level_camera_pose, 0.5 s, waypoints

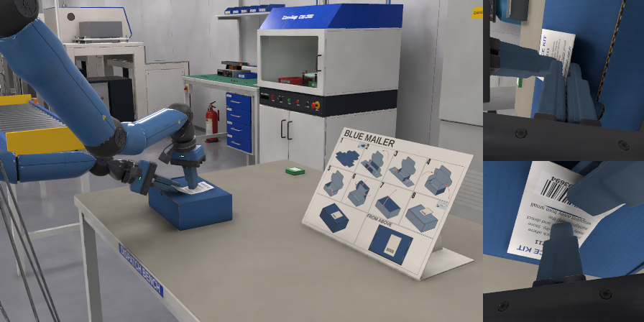R -152 447 1507, 12 97 23, -90 0 44, 0. L -202 446 1475, 90 39 21, -35 92 -20, 6. Base. Camera 1342, 0 24 97, 100 1 0
R462612627512597523410500544000 L450611619590539521465592480006 B500500500

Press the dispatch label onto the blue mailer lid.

R462613627512597523410500544000 L447611617590539521464591480009
